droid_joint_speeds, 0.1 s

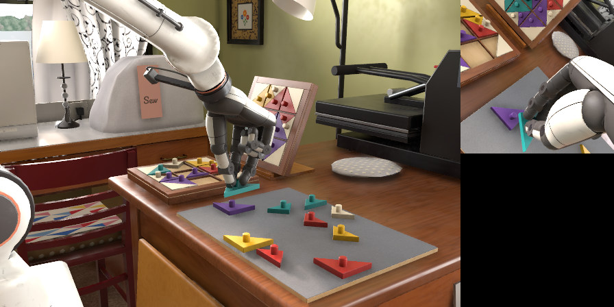R joints -13 -13 131 10 29 -32, 509 154 93, 2 0 -100, 91 42 2, 0, tips 22 55 176, 34 74 178, 9 79 177, -14 60 79, -31 60 72. Torso joints 370. Camera 89 -664 371, 44 87 -24, 89 -45 0

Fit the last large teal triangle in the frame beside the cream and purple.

[-0.47, -0.02, 0.03, -1.28, -0.12, 1.88, 1.00, 0.000, 0.000, 0.000, 0.000, 0.000, 0.000, 0.000, 0.000, 0.000, 0.000, 0.000, 0.000, 0.000, 0.000, 0.000, 0.000]
